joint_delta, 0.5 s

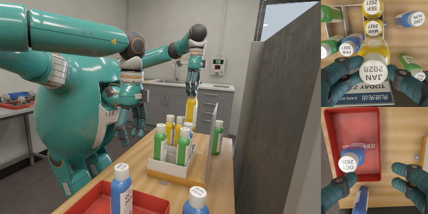R joints 99 89 -76 120 105 -87 -36, 390 -291 244, 0 0 -100, 1 100 0, 46, tips 0 -32 145, 12 31 147, -12 31 146. L joints 116 46 -75 83 -72 97 147, 493 65 330, 1 0 -100, 12 99 0, 27, tips 0 23 145, 12 -22 147, -12 -20 146. Torso joints 468. Base. Camera 610 -700 441, -31 92 -23, 94 33 5

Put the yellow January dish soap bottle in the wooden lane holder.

R500500500500500500500501t500500500i500500500 L475500492519483474507485t500483494i500516495m500512496 B500500500
